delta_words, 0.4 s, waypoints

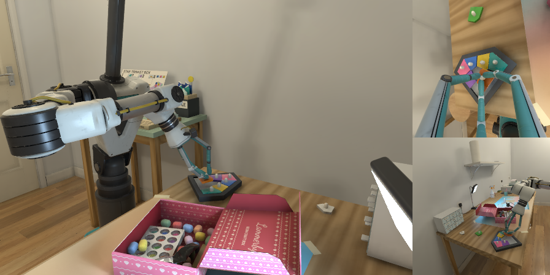R -2 402 915, 52 84 15, -81 54 -24, 8, tips 0 -8 199, 10 5 199, -10 6 198. Camera 462, 0 29 96, 100 1 0

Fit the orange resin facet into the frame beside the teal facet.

R left 6 down 13 away 3 ccw 1 close 8t500505499i494497498m505497498
